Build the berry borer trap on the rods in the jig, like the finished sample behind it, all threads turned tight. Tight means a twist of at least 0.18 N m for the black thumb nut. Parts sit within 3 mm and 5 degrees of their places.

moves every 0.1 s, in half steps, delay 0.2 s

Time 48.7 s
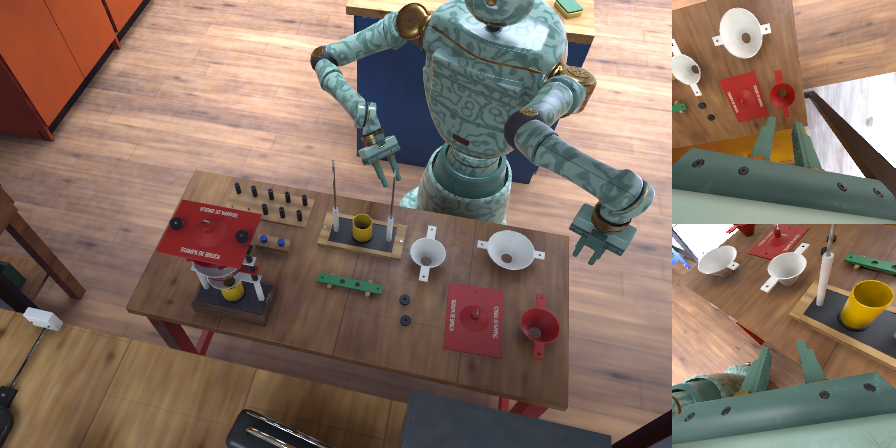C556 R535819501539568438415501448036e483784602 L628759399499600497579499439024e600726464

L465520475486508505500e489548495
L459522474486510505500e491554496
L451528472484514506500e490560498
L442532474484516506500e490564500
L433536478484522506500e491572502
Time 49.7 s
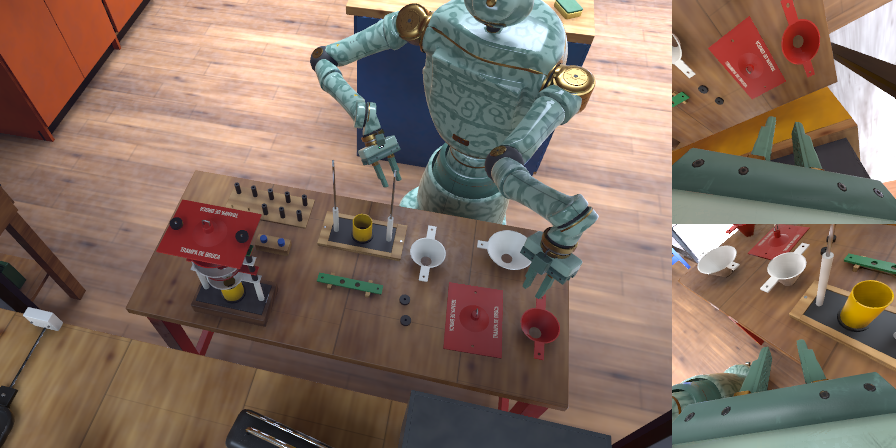C556 R535819501539568438415501448036e482784602 L600776387484596475559489420024e596757464

L457522515482566498500e518552504
L519474490464584487500
L548448479455592481500
L552446480452592476500
L549446483452592470500
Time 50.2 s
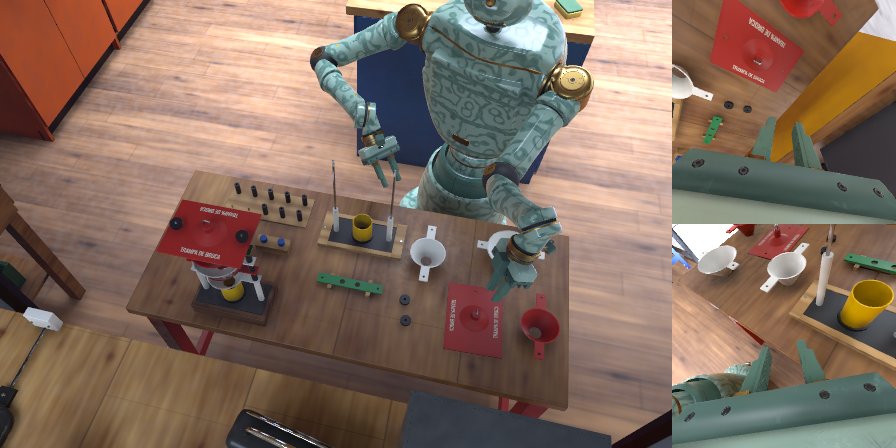C556 R535819501539568438415501448036e482784602 L584784390471592473508475404024e599773465

L546448486449590465500
L544448490449588463500
L514460495453584464500
L454486503461580474500e546528486
L406524523475578484500e556544491
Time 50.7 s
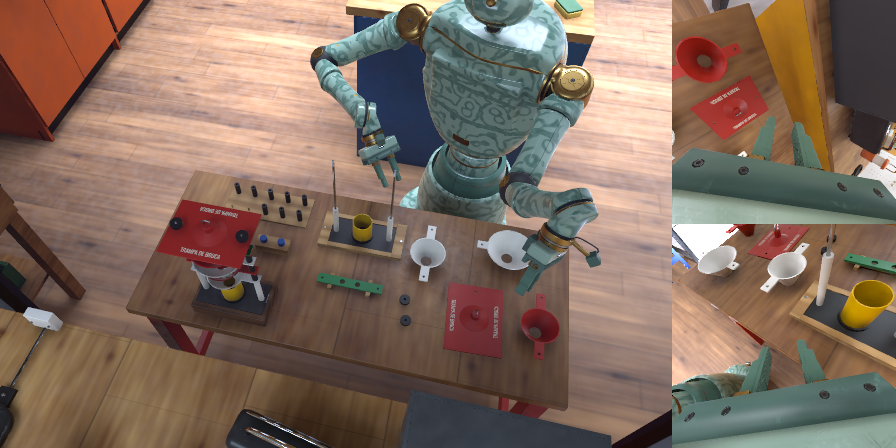C556 R535819501539568438415501448036e482784602 L597770386467585459428450452024e609774458

L390558546488576489500e561546496
L398582564498572489500e560544500
L415600580508568492500e557542501
L435610589516562494500e555538503
L453612594522554495500e552532504
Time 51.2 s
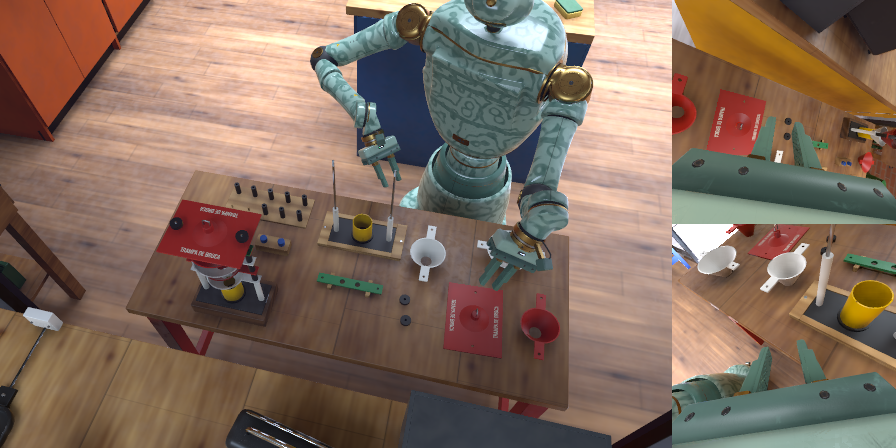C556 R535819501539568438415501448036e483784602 L576778394455584469411460523024e623784456

L471608598526546494500e548526505
L486600595528540494500e544524506
L496590587528534496500e539520507
L504578579528526496500e535516506
L509564568525520498500e530512505
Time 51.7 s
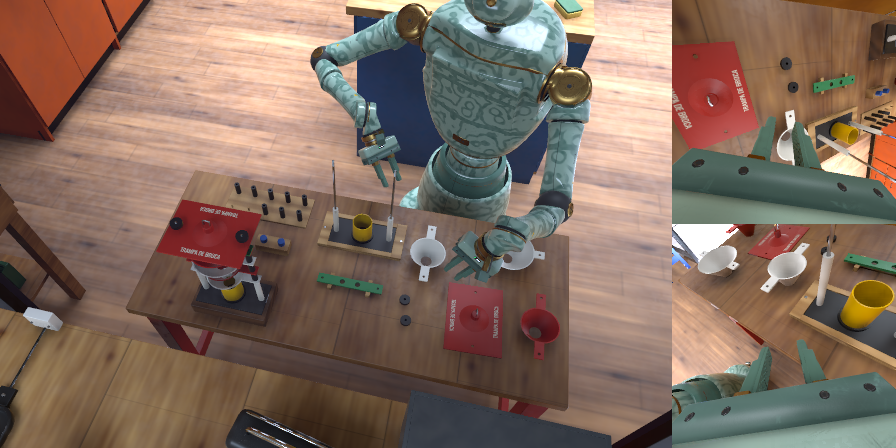C556 R535819501539568438415501448036e482784602 L565807419455589508428458556024e636792458

L510550554521514499500e523510506
L509536541515510497500e518506504
L508522529511506498500e512502503
L505512515e506502501
hold
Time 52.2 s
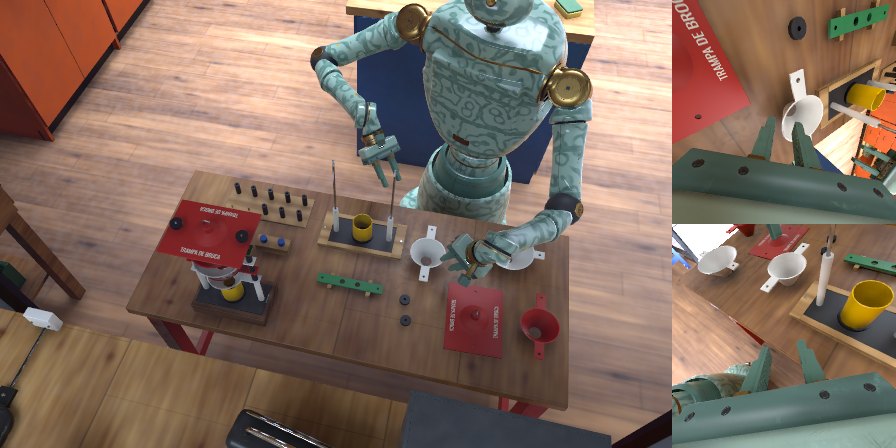C556 R535819501539568438415501448036e482784602 L567823436461586534438449559024e644795459

hold
hold
hold
L494512507
L487526511502500500500
L485532513
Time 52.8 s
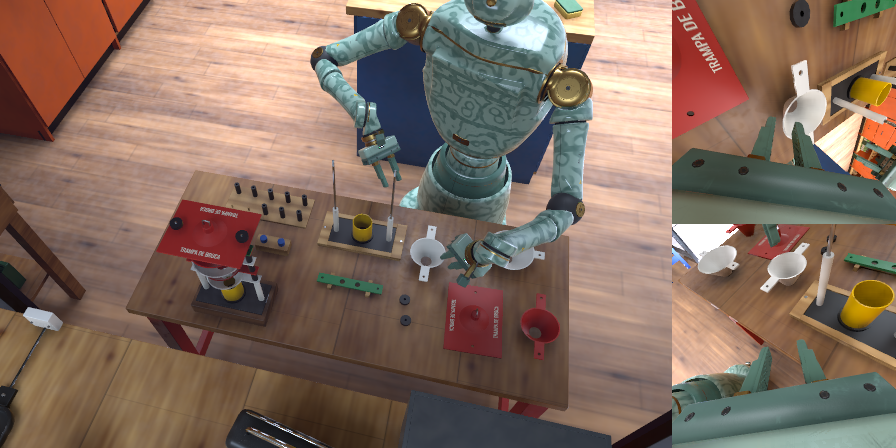C556 R535819501539568438415501448036e483784602 L567825437462585536438447559024e645796459

L487528513
L489526514
L489522512
L494512507
L500504502
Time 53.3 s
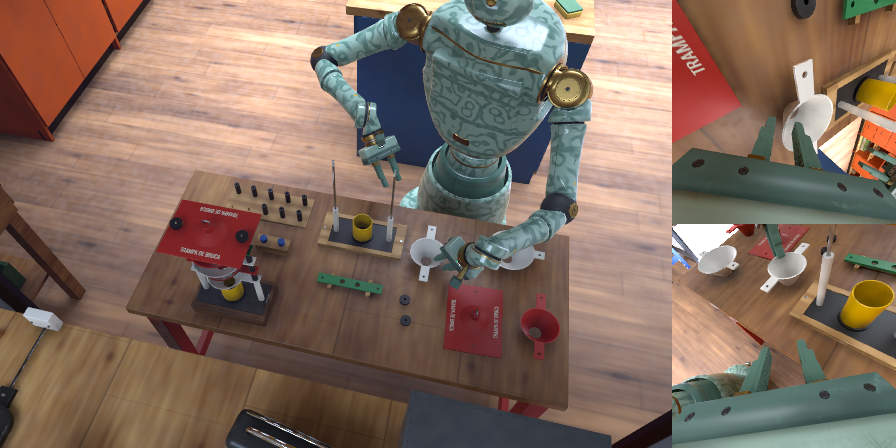C556 R535819501539568438415501448036e483784602 L564832441462585537439447558024e642800463

hold
hold
L500498500500500500476
hold
hold
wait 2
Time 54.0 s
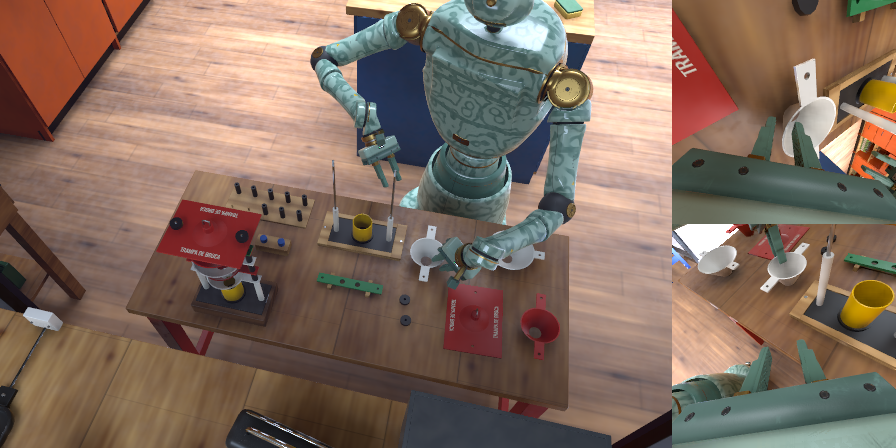C556 R535819501539568438415501448036e483784602 L563834441462585537438447558024e641800463

hold
R498498501 L501496502
R480492508 L503474505
R456486514 L504450511
R433478523 L508432537
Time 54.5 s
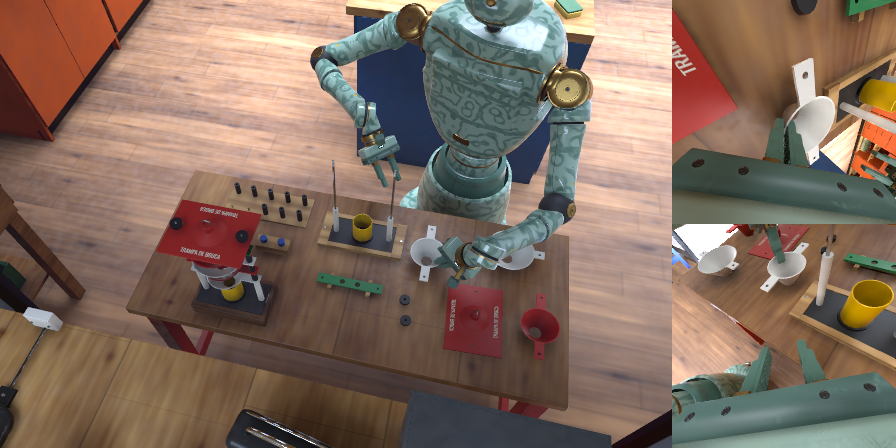C556 R534819501539568438415501448036e482784602 L563833442462585537438447558004e641800463

R417476528 L514428563
R411472530 L519430576
R411472530 L520434579
R411472530 L515446565
R409472530 L511458548
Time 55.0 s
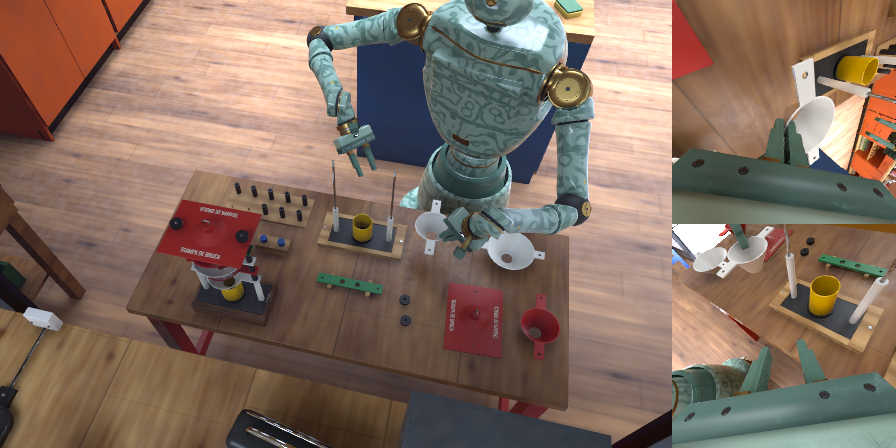C556 R514813508539568438415501448036e480774613 L566816455461585536438447559004e649796460

R409472530 L506478526
R409474530 L502492509
R411474528
R415474527
R431478523
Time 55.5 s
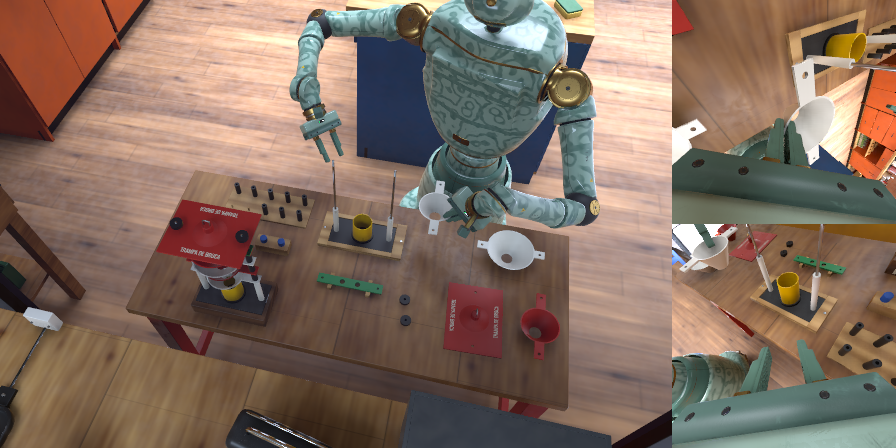C556 R489806516539568438415501448036e480765622 L568809463462585537439447558004e653793458

R451486517
R475492509
R493496503
hold
hold
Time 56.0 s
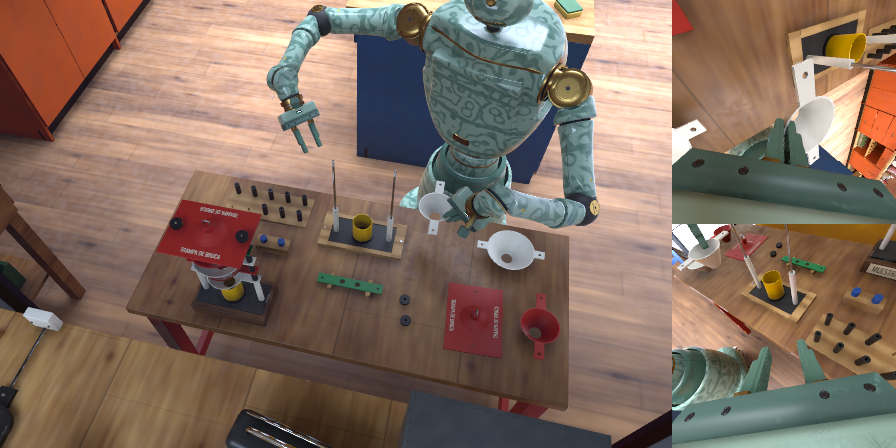C556 R475802520539568438415501448036e480762623 L568809463462585537439447558004e653793458

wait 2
B500497503
B502490511
L500498502 B504480522
B505469534
B507459544
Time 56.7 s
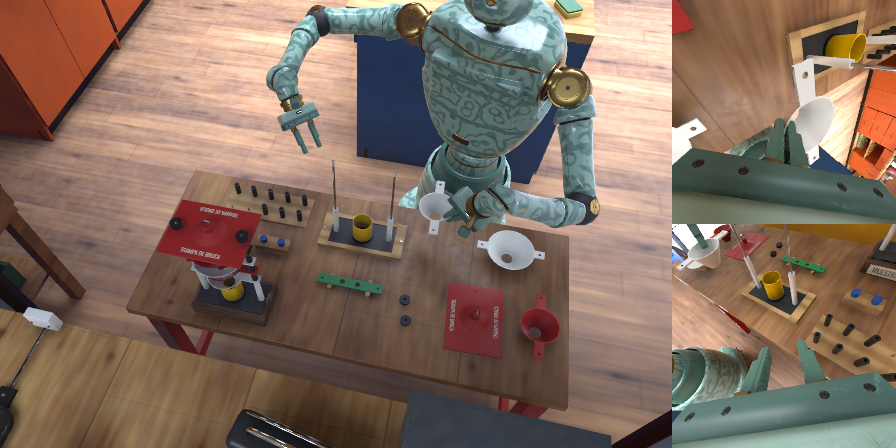C556 R475802519540568438416501446036e478762622 L569809463461585536438447557004e653793459

B509452553
B511446560
B512441565
B513438568
B513437569
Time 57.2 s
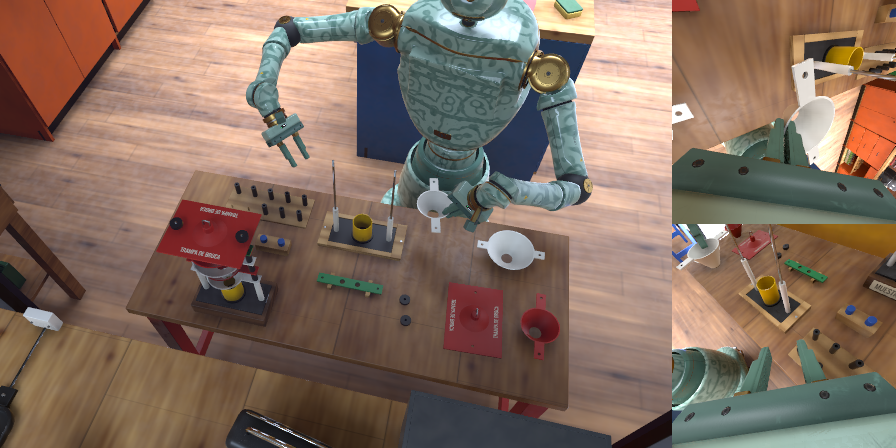C556 R466802505550568446426501433036e452762608 L568809467455585529429447546004e652793477

B513439567
B512443563
B510448557
B508456548
B507464539
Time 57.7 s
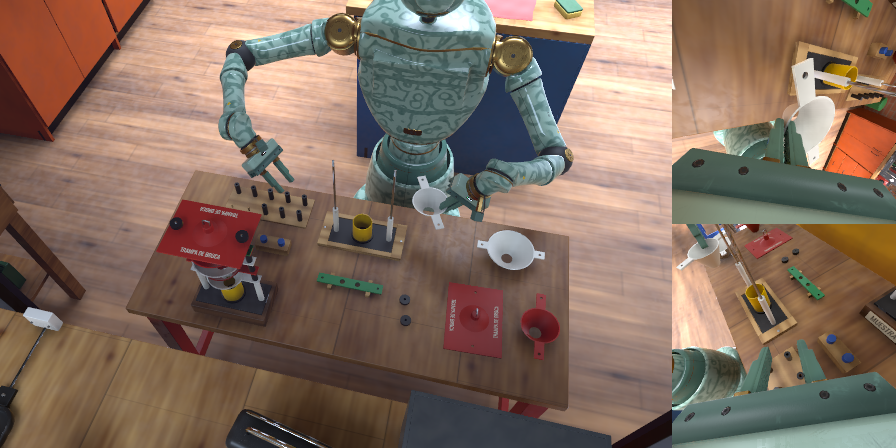C556 R458802483562568460445501416036e418762578 L566809471450585517420447527004e645793502

B505473529
B502484517
hold
hold
hold
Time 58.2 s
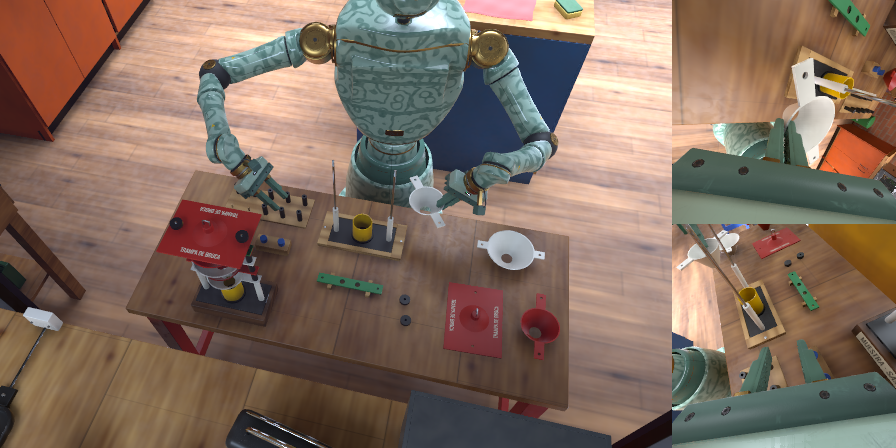C556 R455802471567568469457501410036e404762560 L564809473448585510417447516004e639793515

hold
hold
hold
hold
hold
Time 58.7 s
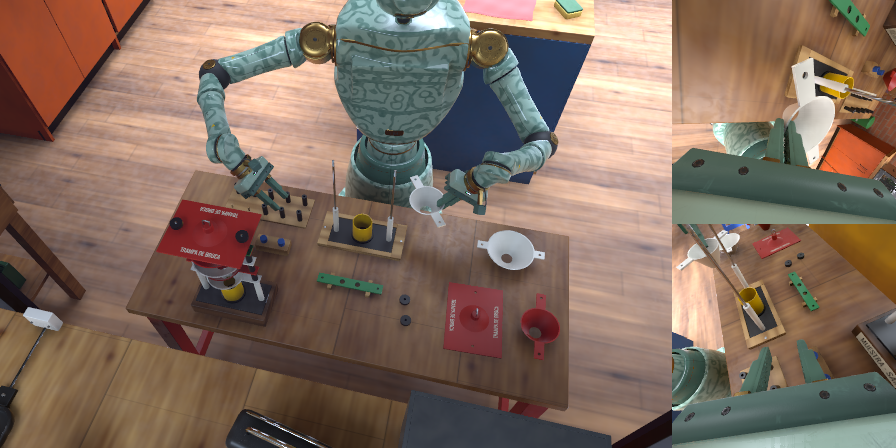C556 R456802471566568469457501410036e404762560 L564809474448585510417447516004e639793515

L490474506500494500500
L481446512500488500500
L471424520500480500500
L463412526500474500500
L457408533500472500500
L454410536500470500500e485444459
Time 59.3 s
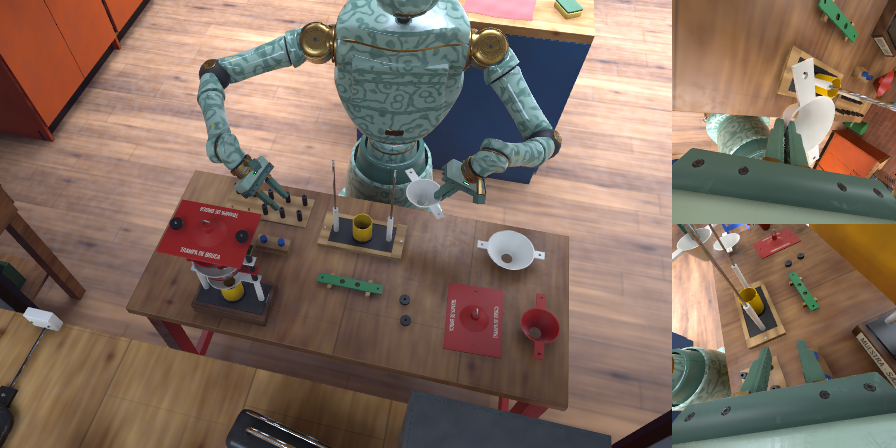C556 R456802471566568469457501410036e404762560 L561799476447585505416447508004e640788511

L451416540501466502500
L449420543501464502500
L447426543502464500500
L447432541500464500500
L448442535500464502500
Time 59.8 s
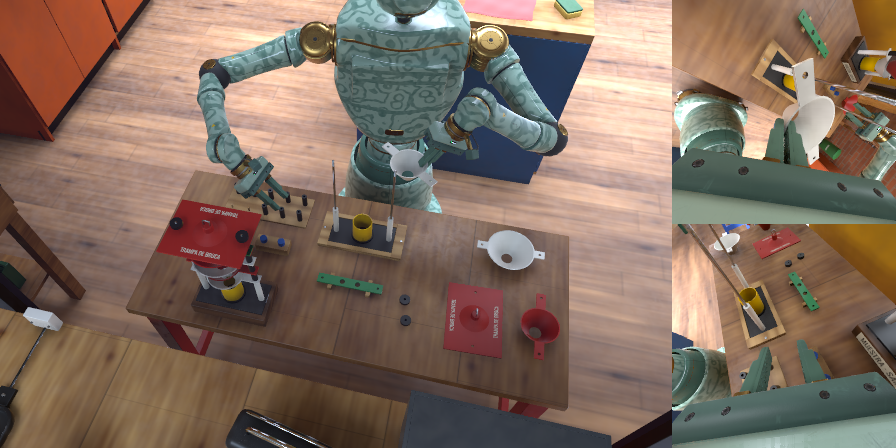C556 R456802471566568469457501410036e404762560 L548776486448585489417447483004e636771500

L447448531500464502500
L443456523502464500500
L440464510502464500500e428418483
L438474485500464502500e425442488
L438486457500466502500e430466492
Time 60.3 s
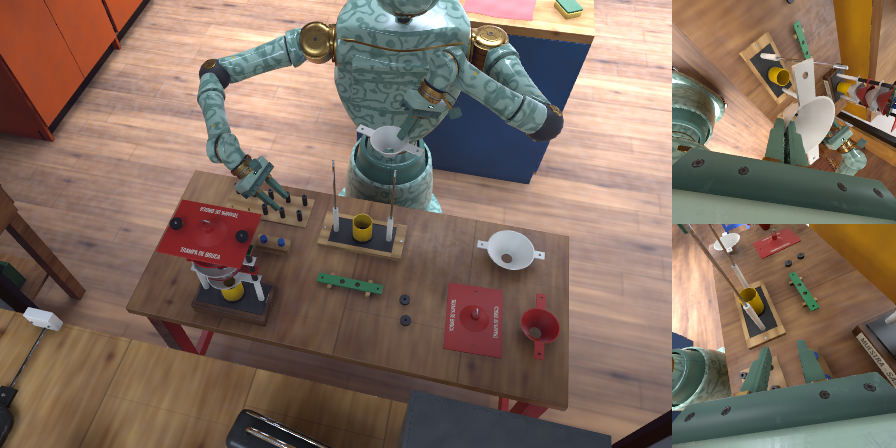C556 R456802471566568469457501410036e404762560 L534761494455585473427447457004e621745491

L445500429500476502500e444498493
L457510414500486502500e454526493
L471512421500492502500e473536494
L485510441e482530496
L495506468
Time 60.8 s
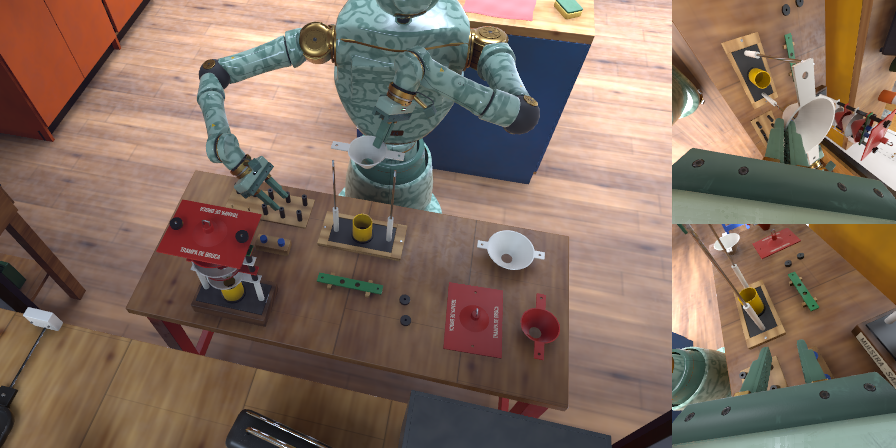C556 R455802471566568469457501410036e404762560 L518759481463585463441447439004e605738488

hold
hold
hold
L504504511498500500500
L505508522498502500500
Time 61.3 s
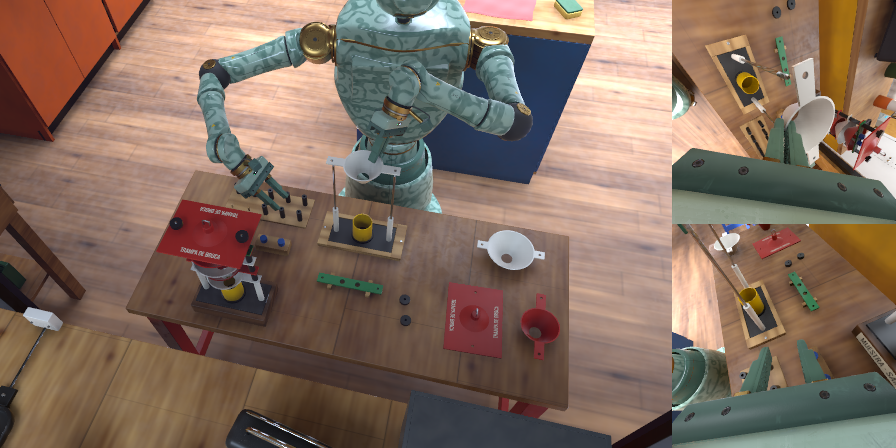C556 R456802471566568469457501410036e404762560 L516760473463585462442447438004e602743488

L504508517
L503510507
L500514502
L500514502
L500508502
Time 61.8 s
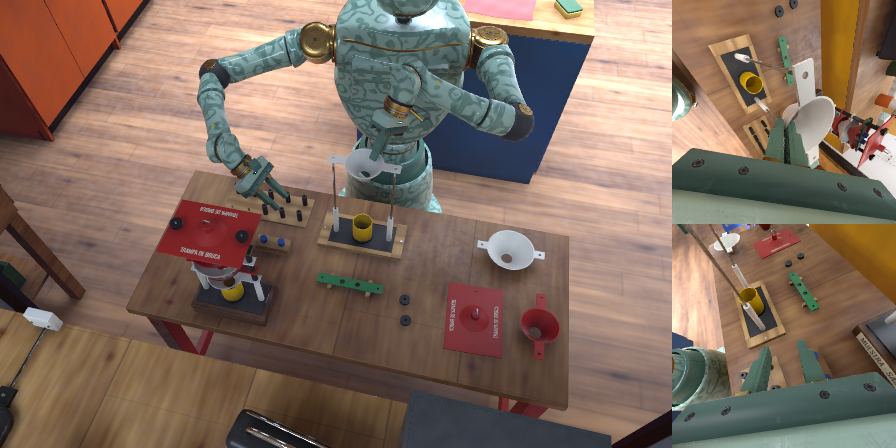C556 R456802471566568469457501410036e404762560 L517762476463584461441446439004e604743488

L502502500
hold
hold
L500522502
L500544502
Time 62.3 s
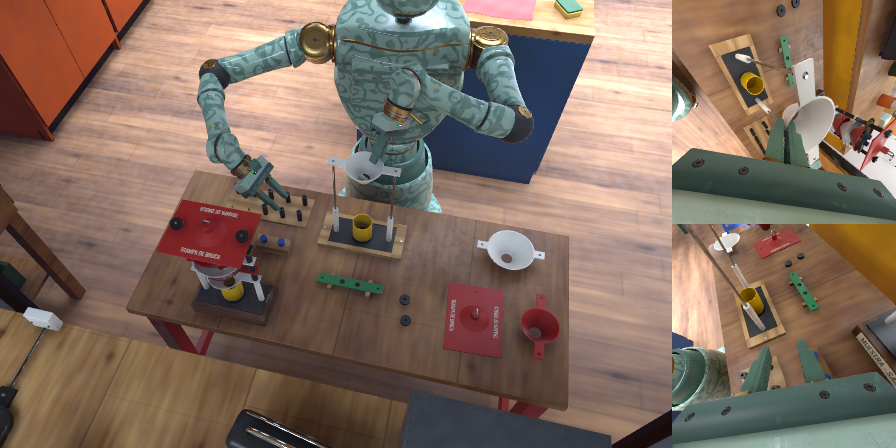C556 R456802471566568469457501410036e404762560 L517764476463585462441447439004e604745487

L500560500
L502566500e505558503
L501568502e505562505
L500566500e504558507
L500568500
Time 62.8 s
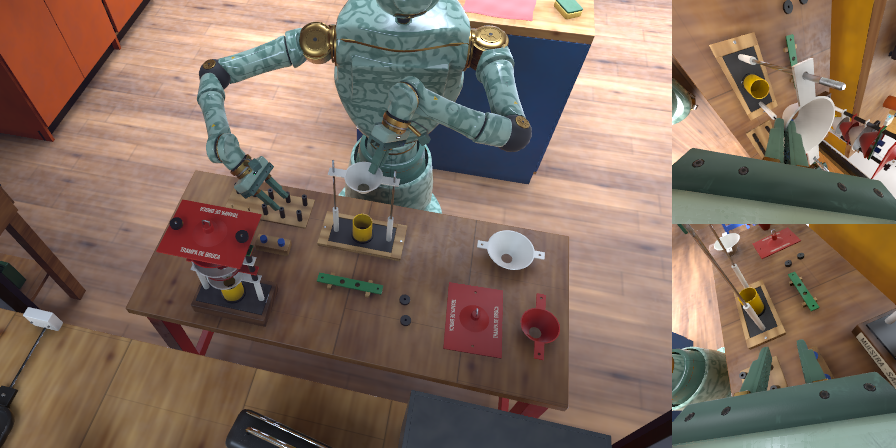C556 R456802471566568469457501410036e404762560 L516776476463585462441447439004e605754488

L501568502
L501568502
L500568502
L500568500
L502566500
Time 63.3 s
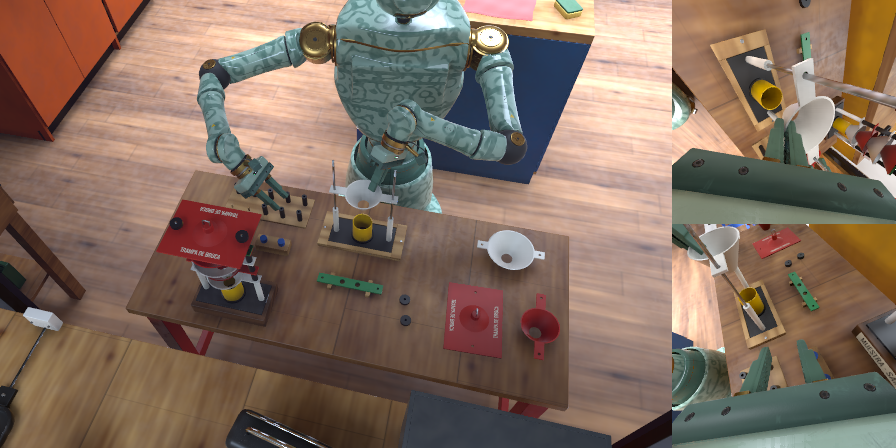C556 R456802471566568469457501410036e404762560 L517795476463584462441446439004e606769490

L502560500
L501548502
L500534502
L500522500
hold
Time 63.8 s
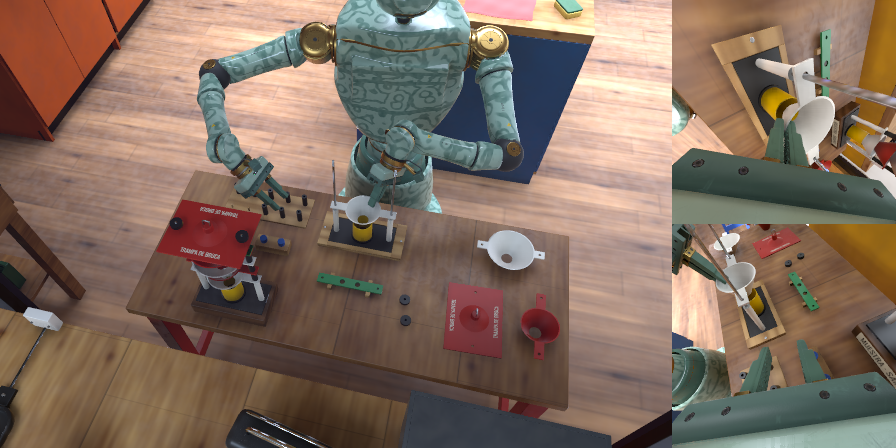C556 R456802471566568469457501410036e404762560 L516812476463584462441446439004e608781495

hold
hold
L500502502500500500520
hold
hold
